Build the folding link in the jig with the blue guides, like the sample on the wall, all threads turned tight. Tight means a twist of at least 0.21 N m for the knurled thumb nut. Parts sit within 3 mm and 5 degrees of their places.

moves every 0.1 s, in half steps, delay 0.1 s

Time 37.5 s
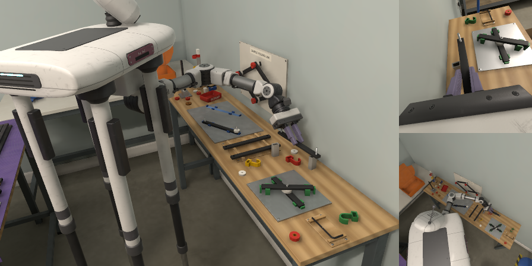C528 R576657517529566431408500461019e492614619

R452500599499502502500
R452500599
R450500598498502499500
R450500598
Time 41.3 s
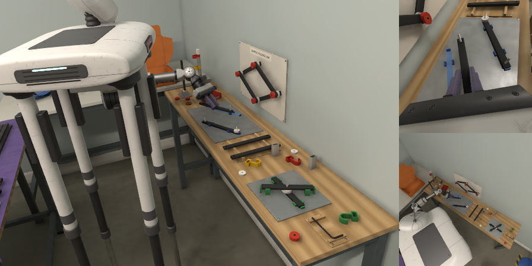C528 R509668641553566447430499428019e389630660

R541508549
R530506535502498499500
R519506523
R510502512500498500500
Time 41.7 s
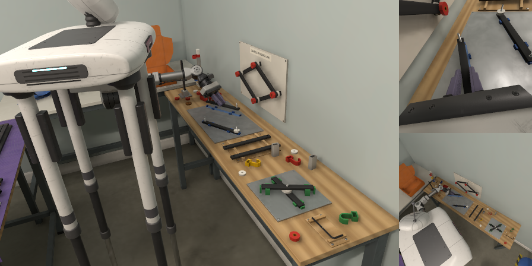C528 R517670650554566448431499428019e397631660

hold
hold
hold
R494510490
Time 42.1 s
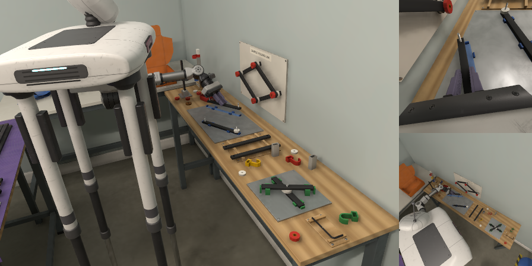C528 R518670651554566448431499427019e397631660

R490520479501502502500
R492524481
R495522488501502502500
R498518494
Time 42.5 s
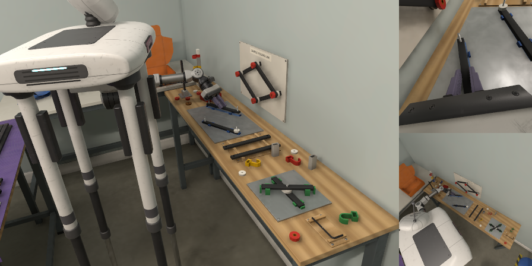C528 R516675648553567448431499428019e396633660

R499514498
hold
hold
hold
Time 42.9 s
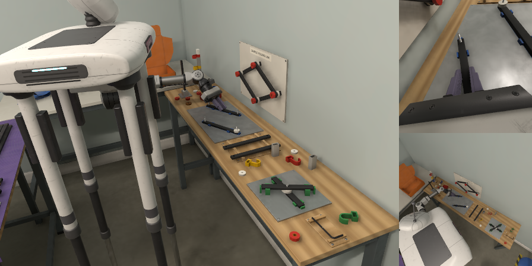C528 R516677647553566447430499428019e396634659

R498502501
R498502501501500502523
hold
hold
hold
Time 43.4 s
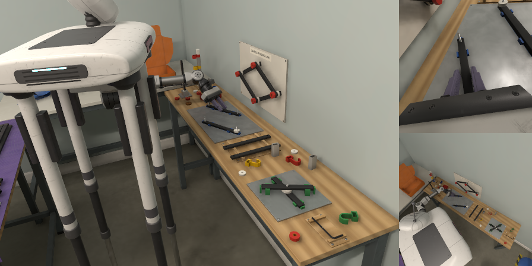C528 R516677647553566448430499428040e396634659

hold
hold
R500496500
R498478504500494500500
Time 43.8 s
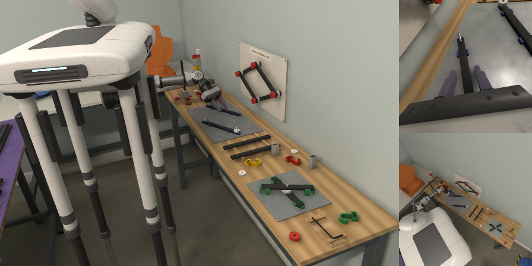C528 R516677647553567448430499428042e396633660

R498458513500486500500
R492454533500470500500
R486460551500454500500
R481478564500444500500
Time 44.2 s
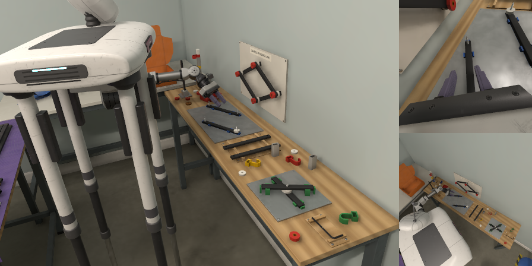C528 R515668654563567460447499415042e388627660

R480492567499442498500
R480500569499442498500
R480500569499442498500
R479502568500442500500
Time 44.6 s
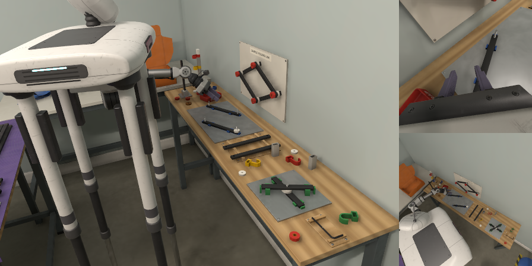C528 R510667669574566490487499401042e378616659

R475502566500442500500e489412493
R475500566500444500500e493454495
R473500567497442500500e490506498
R471502571499440498500
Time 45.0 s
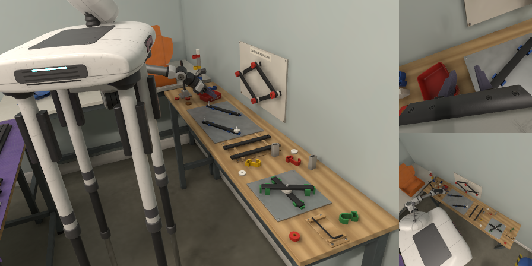C528 R505667683572566521529500404042e375606658

R468500574502440499500
R469498571500440500500
R469500568500440500500
R468502567500440500500
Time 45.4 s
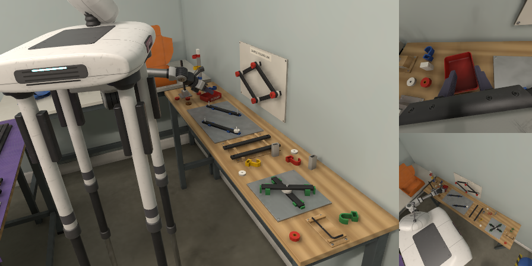C528 R499667698556566550566500425042e376615659

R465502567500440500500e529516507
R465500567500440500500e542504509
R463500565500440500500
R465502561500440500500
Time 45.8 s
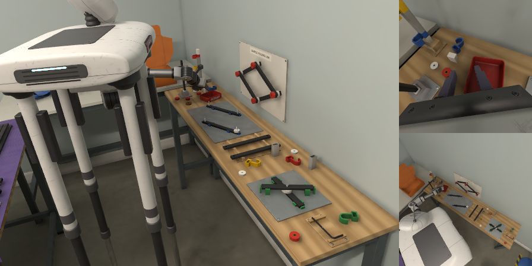C528 R491667712530565570592499461042e383618660

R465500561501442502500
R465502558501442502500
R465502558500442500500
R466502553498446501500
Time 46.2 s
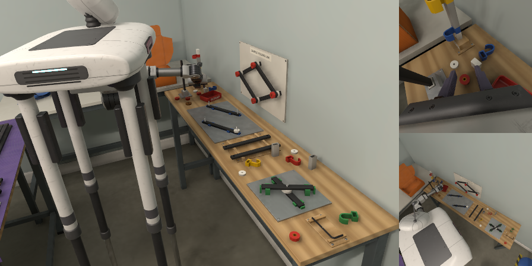C528 R484667725498564576600500503042e396620662

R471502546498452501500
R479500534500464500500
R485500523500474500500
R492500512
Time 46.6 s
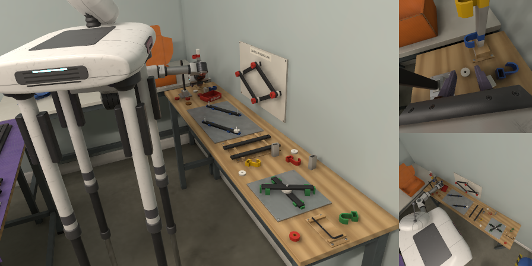C528 R479667733477565573595500531042e406620661

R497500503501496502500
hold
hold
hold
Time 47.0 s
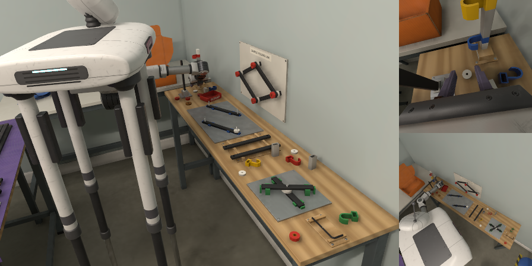C528 R478667733475564573595500533042e407620661

hold
R496514508
R493526516
R490538519
R492540515
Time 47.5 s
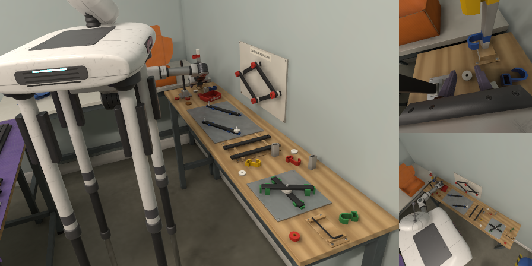C528 R477672736475564572595500533042e407623661

R495534510
R498524504499500498500
hold
hold
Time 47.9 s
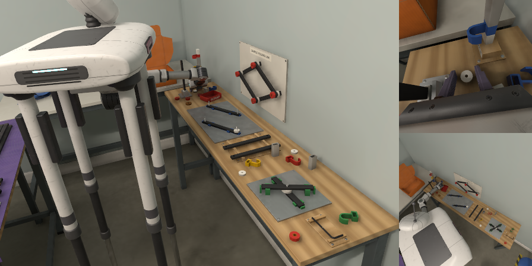C528 R476677737475565572595500533042e407625661

R500500500
hold
R500500500500500500460
R500500500500500500460
R500500500500500500460
R500500500500500500461
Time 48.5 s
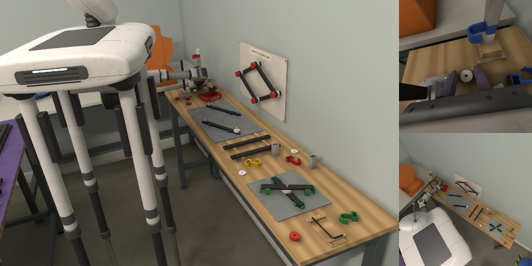C528 R476677737475565572595500532026e407625661

hold
hold
R500496497
R502480493500502500500
R504462486500508500500
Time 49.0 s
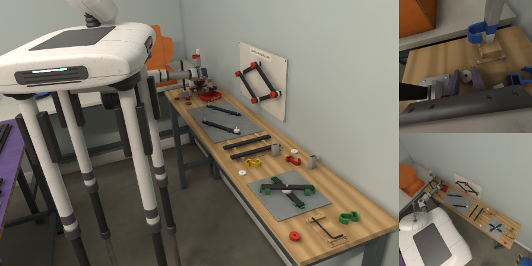C528 R476676737475565572595500532026e407624661

R508450469500520500500
R514448449502532499500
R518464432503544500500
R519486424501550502500
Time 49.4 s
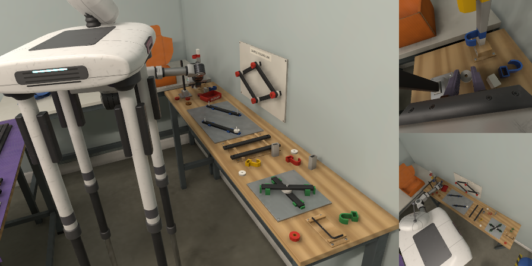C528 R479666729489564576599499515026e395619662

R521498419500554500500
R522502418500554500500e433490492
R523502415500554500500
R523502415500554500500
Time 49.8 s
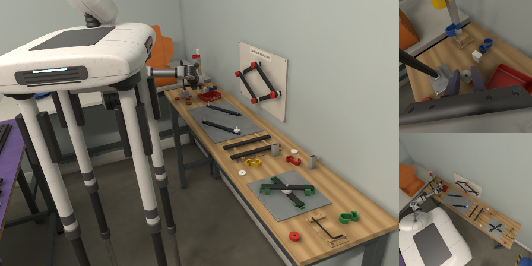C528 R483666711518564575597500476026e380618660

R523500415500556500500
R521500414500556500500e447488484
R520500412500554500500e453484485
R521500411500554500500e457482487
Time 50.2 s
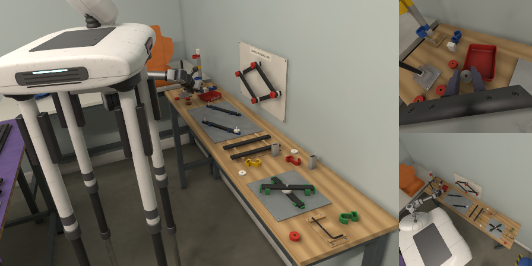C528 R487666693546564562580500440026e369615657

R520504412498554501500
R518500414498554501500
R516498420499548498500e478470490
R514500433499542498500e486462493
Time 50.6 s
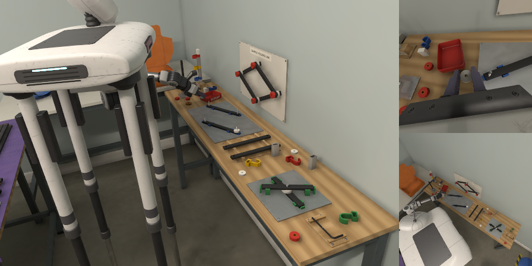C528 R491666674565565539551500414026e363611654

R510500450500532500500
R507500468500520500500
R503502485500510500500
R500500494
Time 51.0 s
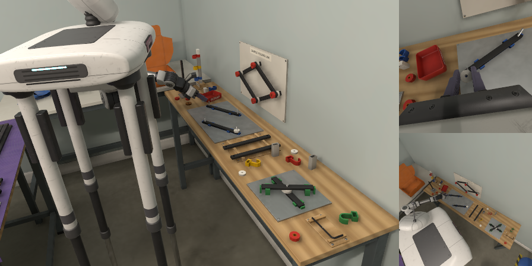C528 R493666664572565525533500406026e362606654

hold
hold
R516500507
R532500513500500503500
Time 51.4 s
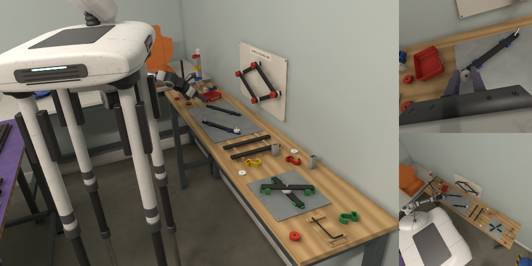C528 R493666664572565525532500405026e363606654

R533504511
R523506509501500502500
R512508505
R504508502
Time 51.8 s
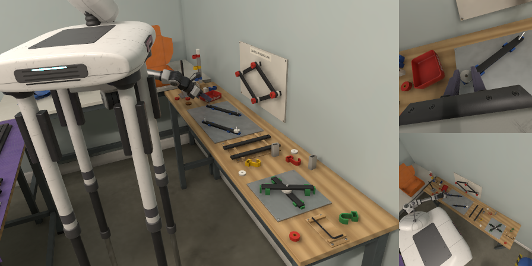C528 R499667667571566525532501405026e369607656

hold
hold
hold
R500512500e506502500
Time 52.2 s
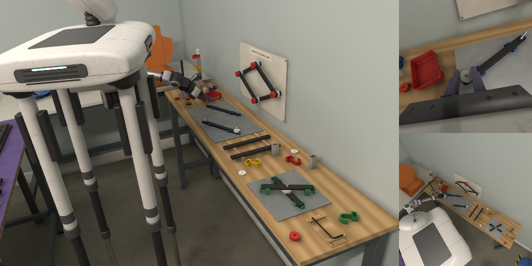C528 R499668667571566525532501405026e369608657

R501524502
R501528502
R498526501
R497518500
